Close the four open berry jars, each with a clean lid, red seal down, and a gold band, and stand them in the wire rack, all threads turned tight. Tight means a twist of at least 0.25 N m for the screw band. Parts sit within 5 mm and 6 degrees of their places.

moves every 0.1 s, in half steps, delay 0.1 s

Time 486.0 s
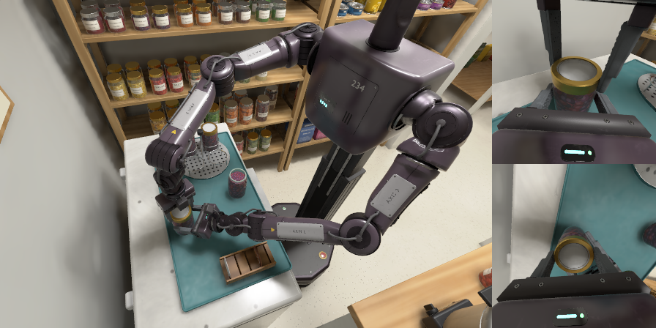C550 R456693349500600500580500561074e486599412 L454703350409534524525500597075e583644314

R502498501499604502500e505502493
R502498501499604502500
R502496501499600502500e505498493
R502496501499582502500
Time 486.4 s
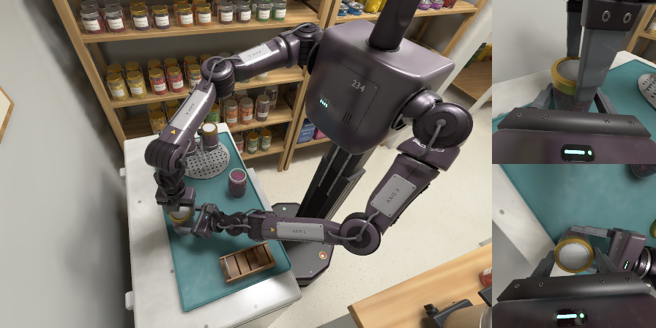C550 R456693349500600500599500486074e487600412 L454703350409534524525500597075e583644314

R502496501500560500500e507500488
R502496501500548500500
R503496503499546502500
R505496504499542502500e503504492
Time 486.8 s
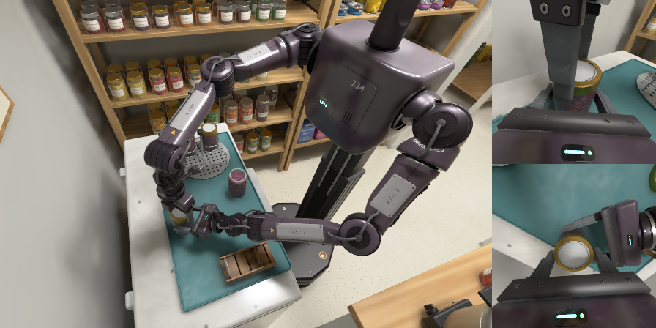C550 R456693349500600500583500445074e487600412 L454703350409534525527500596075e582643314

R503498503500534500500
R502498501500522500500e506494483
R503498503500512500500
hold
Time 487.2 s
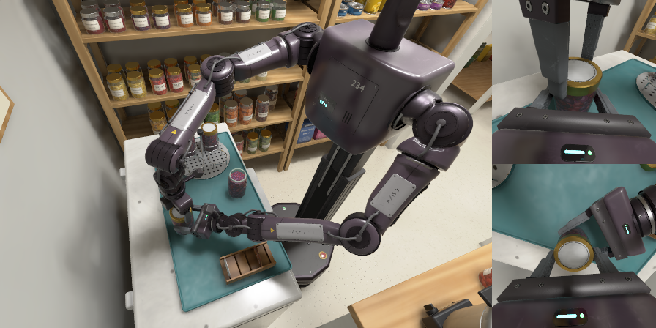C550 R456693349500600500572500431074e486599412 L454703350410534526527500596074e582643314

hold
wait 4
R506496502
hold
hold
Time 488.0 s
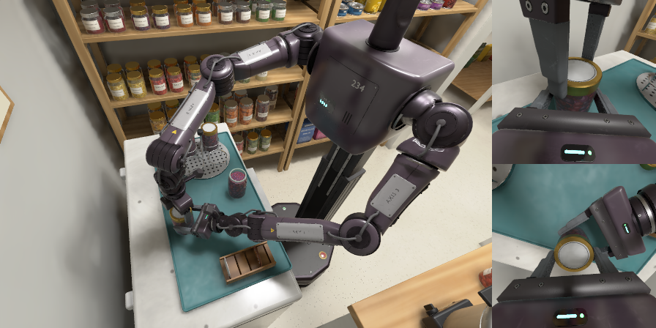C550 R456693349500600500572500430074e486599413 L454703350409534525527500596074e582643314

L503498499500496500514
hold
hold
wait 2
L502498501
